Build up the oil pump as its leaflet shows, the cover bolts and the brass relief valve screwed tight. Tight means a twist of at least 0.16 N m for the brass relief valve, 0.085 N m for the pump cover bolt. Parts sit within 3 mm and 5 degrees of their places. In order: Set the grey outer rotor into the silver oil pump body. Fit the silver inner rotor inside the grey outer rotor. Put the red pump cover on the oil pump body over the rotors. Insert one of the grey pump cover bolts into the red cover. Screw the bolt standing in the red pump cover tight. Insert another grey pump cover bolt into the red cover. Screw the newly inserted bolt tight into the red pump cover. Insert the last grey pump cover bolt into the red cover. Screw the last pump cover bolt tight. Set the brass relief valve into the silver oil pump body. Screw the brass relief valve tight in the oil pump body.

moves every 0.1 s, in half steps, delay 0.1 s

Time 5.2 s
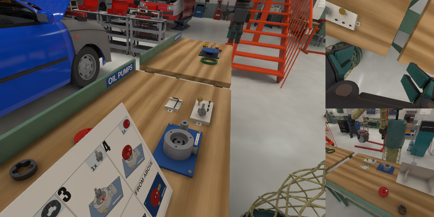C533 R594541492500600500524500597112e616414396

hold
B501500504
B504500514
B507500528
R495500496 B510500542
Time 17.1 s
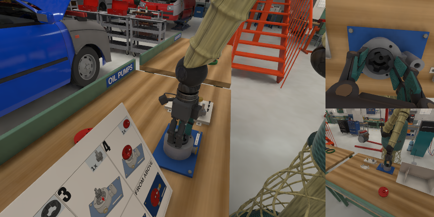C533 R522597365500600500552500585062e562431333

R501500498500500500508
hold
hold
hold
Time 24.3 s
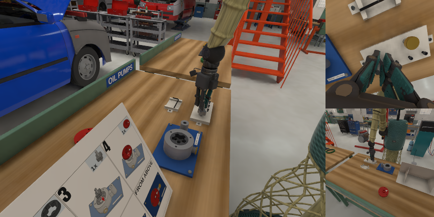C533 R551598422500600500584500555011e577425399

Re511494539
Re510496538
Re509496534
Re509496532
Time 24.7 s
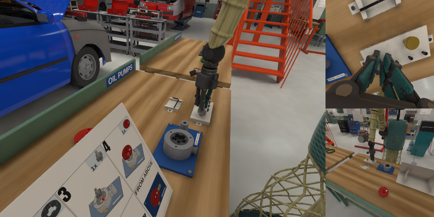C533 R551598422500600500584500555011e579424407

Re507498531
Re507498531
Re508498529
Re508498529
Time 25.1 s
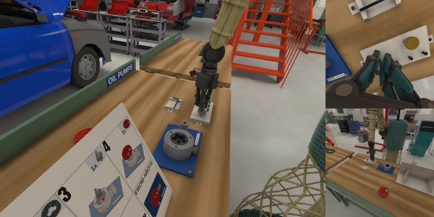C533 R551598422500600500584500555011e580424413

Re508500529
Re508500529
Re510500530
Re510500530
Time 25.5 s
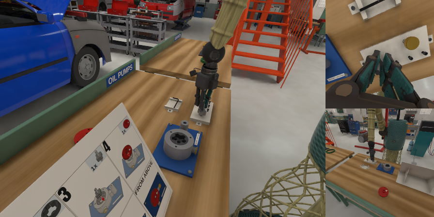C533 R551598422500600500584500555011e582424419

Re509502532
R500498500e509502534
R500486500e521492529
R500466500e536478519
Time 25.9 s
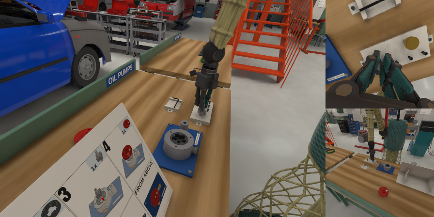C533 R551597422500600500584500555011e584424425

R500436494500502500500e563460512
R496408486500504500500e589446508
R482408463500508500500e575450487
R462430432500516500500e533468458
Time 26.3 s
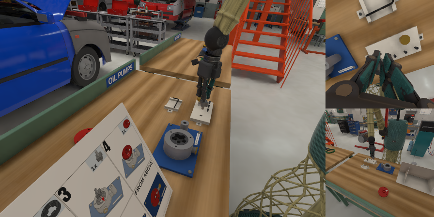C533 R550580419499600500586501552011e600414425

R444462406501522498500
R440486394499524498500
R441498395498524499500
R443502398498524501500
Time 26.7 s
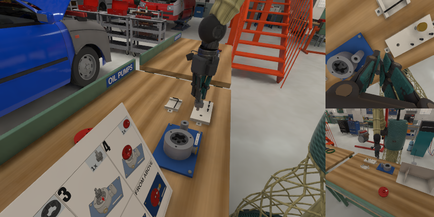C533 R537576398501600501593499536011e595413408

R443506396498524501500e461518422
R442508393499524502500e463522422
R447512403499522502500e463524427
R457518420498518501500
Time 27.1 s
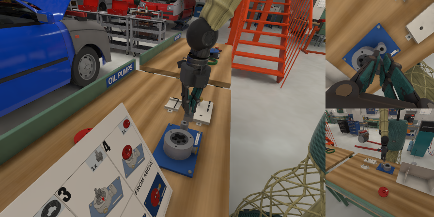C533 R525577376500600501598500519011e587417390

R474524448498512501500
R487526480
R497518497
hold
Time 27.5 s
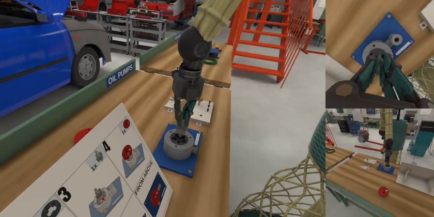C533 R522582370500600500599500514011e582421384

hold
hold
R500500500
R499502502
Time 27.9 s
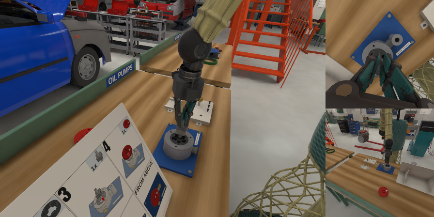C533 R522582370500600500599500514011e582421384

R499506502500498500500
R499510502
R500510500500498500500
R500510500
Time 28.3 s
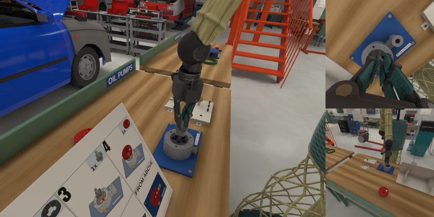C533 R521584370500600500599500515011e580423384

R500510500
R500510500
R501510498
R501510498
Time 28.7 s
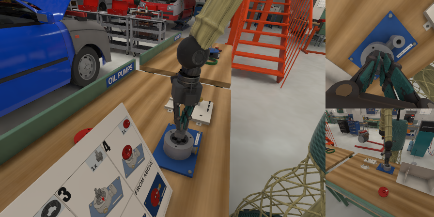C533 R521587370500600500599500516011e578424383

R500510500
R500510500
R500510500
R501510498
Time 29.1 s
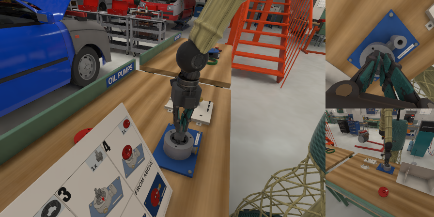C533 R521589370500600500599500516011e576426383

R501510498
R500510500
R500510500
R502510501
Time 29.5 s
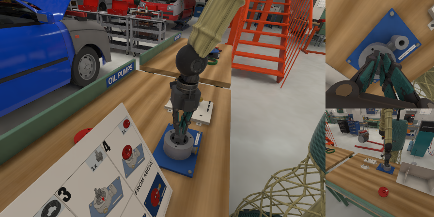C533 R521592370500600500599500516011e575427382

R502510499
R501510498
R500506500
R500502500
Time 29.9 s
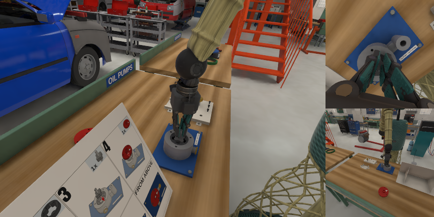C533 R521594370500600500599500516011e573429382

hold
hold
R500502500500500500511
hold
hold
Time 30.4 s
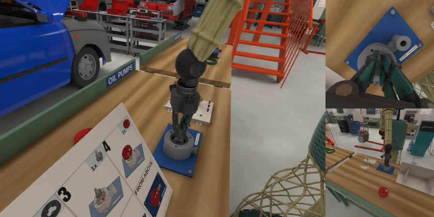C533 R521594370500600500599500516021e573429382

hold
hold
hold
R502494501
R502474501
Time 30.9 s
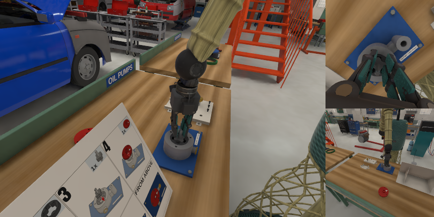C533 R521594370500600500599500516022e573428382

R494454500500500500534
R463440504
R428442510e507492531
R397470515
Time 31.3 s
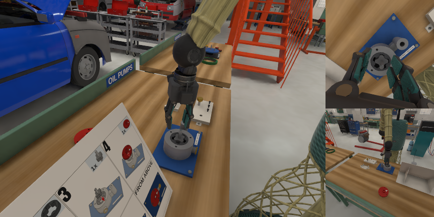C533 R514582371499600500599501516056e578424386

R382500519
R375516519
R373520519500500500500
R375520519e434572520
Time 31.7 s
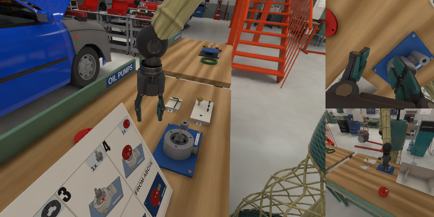C533 R487584375501600500599499515056e565436390

R375522519e436576519
R375522515e438582511
R374522509e438588505
R375522498
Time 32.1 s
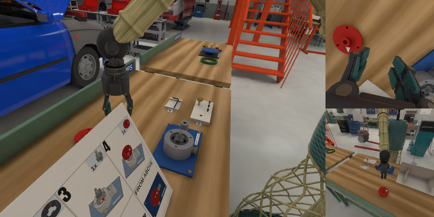C533 R460588378501600500599499515056e551454393

R381524488
R402530477
R430534475
R463532483
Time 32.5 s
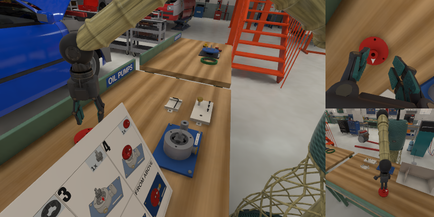C533 R439594375501600500599499515056e541474389

R487528494
R499516498
hold
hold
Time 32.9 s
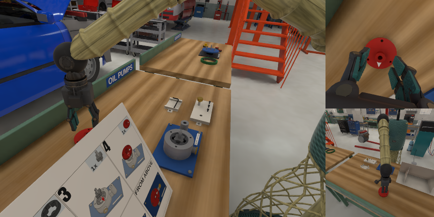C533 R438598374500600500599500515056e539478388

hold
hold
R499500502
R501500502
R501500502
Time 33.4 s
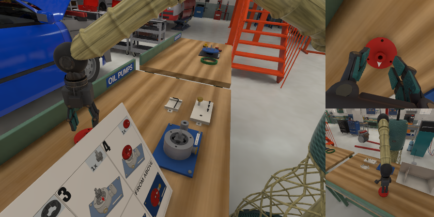C533 R438598374500600500599500515056e539478388

hold
R500500500
hold
R500500500500500500487
R501508498
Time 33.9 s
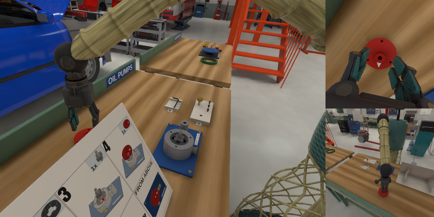C533 R438598374500600500599500515056e539478388

R504522495
R504538495
R503546497
R502542499
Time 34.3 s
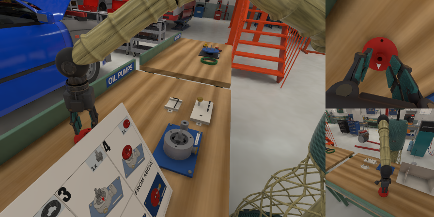C533 R438604374500600500599500515043e538482388

R500528500
R500512500
R502504499
hold
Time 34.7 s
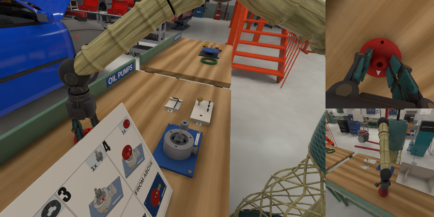C533 R438609374500600500599500515043e537485387

R500500500500500500473
hold
hold
hold
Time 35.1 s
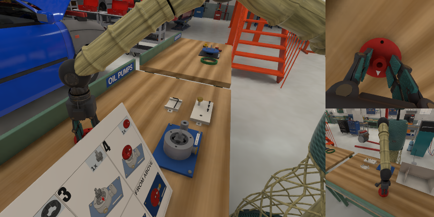C533 R438609374500600500599500515043e537485387

hold
hold
hold
hold
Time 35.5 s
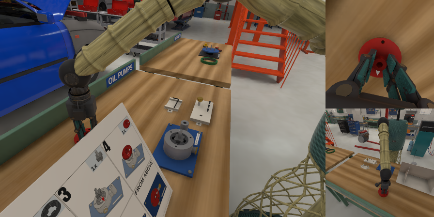C533 R438609374500600500599500515027e537485387

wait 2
R501478498
R502452501500498500500e514466510
R515416506500486500500e525434522
R535398515500470500500
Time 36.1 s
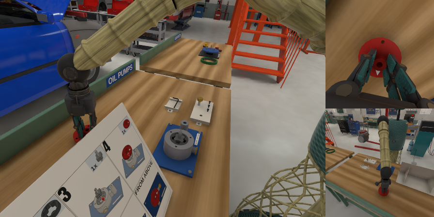C533 R440600374500600500598500520027e540477390

R566418524500442500500
R595454526500418500500
R607474513499408498500e549422573
R607478496499406498500e546434570
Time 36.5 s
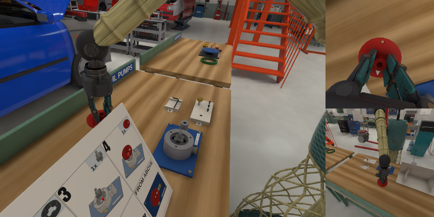C533 R457588378499600500574501568027e550457402

R611480485501406498500e546442562
R612478481501406498500e548446558
R613480477501406498500e546454557
R611480477501406498500e544460557
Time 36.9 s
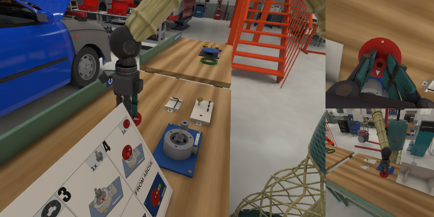C533 R481584374499600500512500599027e560445414

R611480477501406498500e544466557
R611480477501406498500e541472558
R611482477499406498500
R609484478499410498500
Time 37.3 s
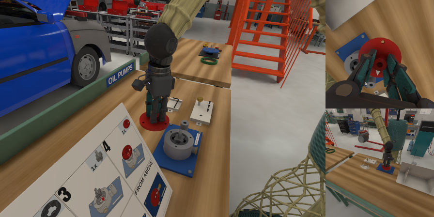C533 R506580369499600500444499583027e569438426

R596494480501420498500
R576502483500436500500
R543516488499462498500e498510520
R516522496e487516509
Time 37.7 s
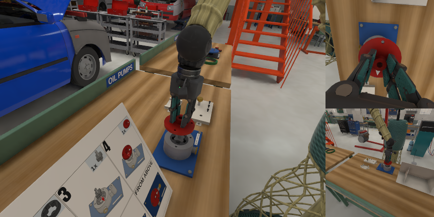C533 R522581366500600500413500549027e573436431

R502518501e489512501
Re496504499
hold
hold
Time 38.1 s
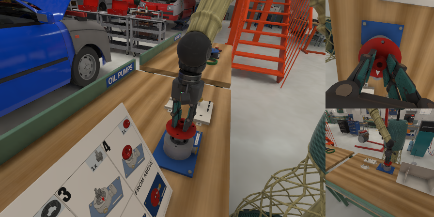C533 R522583366501600500412501548027e572438431

hold
R498504499499496502500
R501506498499492502500
R502508499
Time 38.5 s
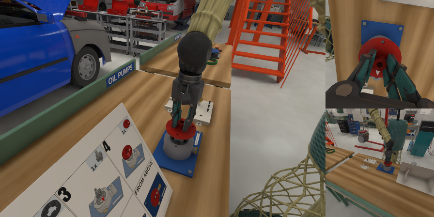C533 R522584366500600500411500546027e571438431

R500508500
R500510500
R500510500
R500510500
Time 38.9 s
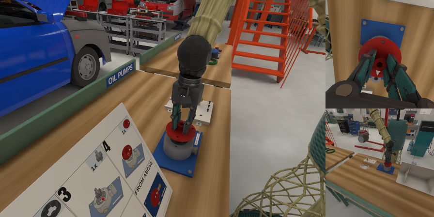C533 R522587366500600500411500545027e570439430

R500508500
R501508498
R501508498
R500510500
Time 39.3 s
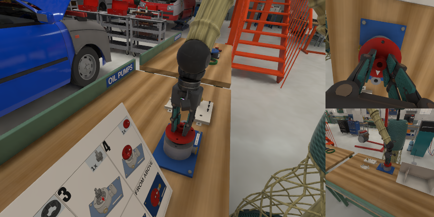C533 R522589366500600500411500545027e569440429

R500508500e492508498
R501508498e494508498
R500508500e495506496
R502510501e495506496
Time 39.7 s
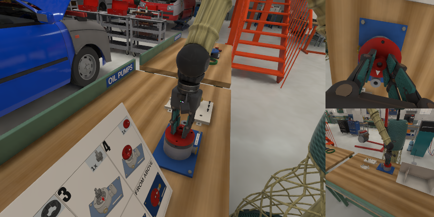C533 R522591366500600500411500545027e567441428

R502508501e495504496
R502510501e493506494
R500508500e493506494
R500506500e497504497
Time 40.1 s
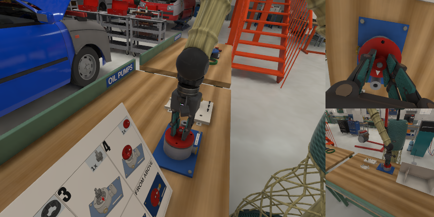C533 R522594366500600500411500545027e566442427

R500504500e497504497
Re499502498
R500502500500500500500
hold
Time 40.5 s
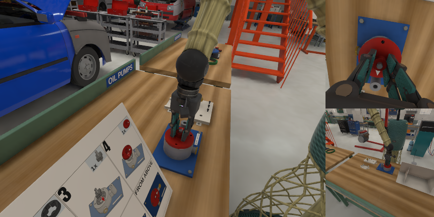C533 R522594366500600500411500545027e566442427

hold
R500498500
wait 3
R500500500500500500510
hold
R502502499
hold
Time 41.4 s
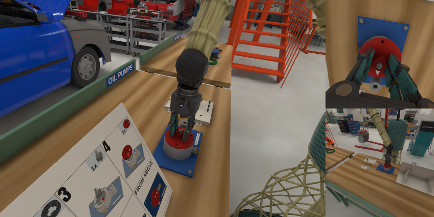C533 R522594366500600500411500545037e566442427

R500500500
hold
R500490500
R501470498
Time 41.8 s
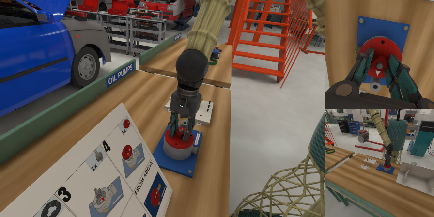C533 R522594366500600500411500545037e566442427

R509454511500496500488
R531450543500486500500
R551462574500476500500e562478585
R564488594500470500500e561492595
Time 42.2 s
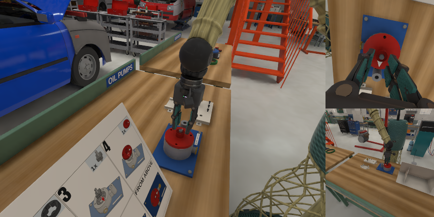C533 R526585372500600500408500539025e576437439

R570514602501468498500e556504594
R572524603502468499500e557508590
R572526603502468501500e559512589
R572524603500468500500e566514588
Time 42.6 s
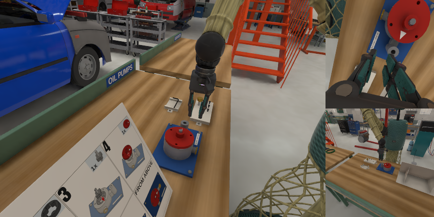C533 R541587394499600500401500516025e589438459

R572526603501468498500e571518586
R572528603502468499500e576520583
R568530595502470499500e572522575
R558530580502474499500e556522558
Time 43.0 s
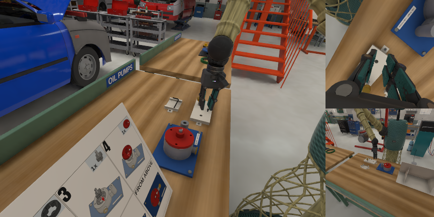C533 R557593416500600499400499492025e606443478

R541532558502480499500e533518537
R521532529e500516513
R504524507e482510499
R498512499
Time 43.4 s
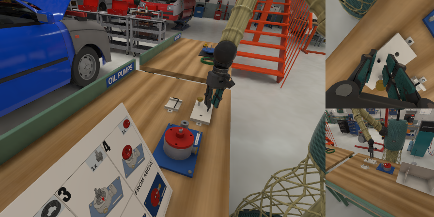C533 R564600426500600499402500480025e609447484

R500504500502500501500
hold
hold
R499512498500500500493
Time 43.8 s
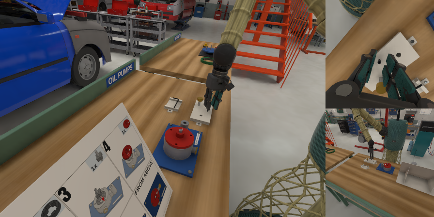C533 R564601426500600500402500480025e608447483

R497524495
R499526498
R500520500
hold
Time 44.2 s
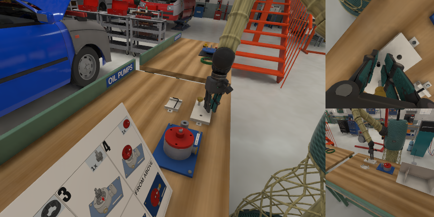C533 R564605426500600500402500480018e603449482

R501502498
hold
R501500498500500500481
hold
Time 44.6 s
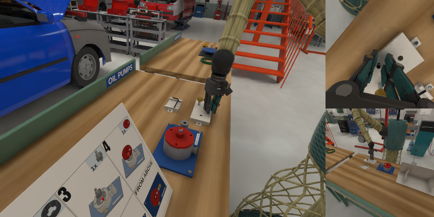C533 R564606426500600500402500480018e602450482

hold
hold
hold
hold
R500478500e520490504
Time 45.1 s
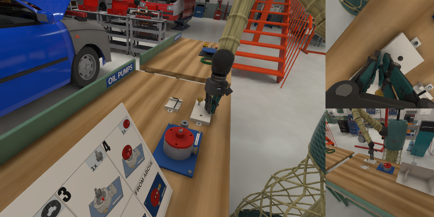C533 R564606426500600500402500480008e602450482

R498454499e541474504
R499422496500498500500e566458503
R494400486502494501500e577454500
R477404458500478500500
